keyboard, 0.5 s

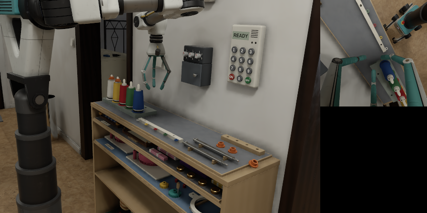R -16 298 1351, -1 100 2, -92 -1 40, 53, tips 0 -33 200, 28 16 199, -28 17 199. Base. Camera 477, 1 28 96, 100 -3 0

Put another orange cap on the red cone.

> d78 f17 s92 x1
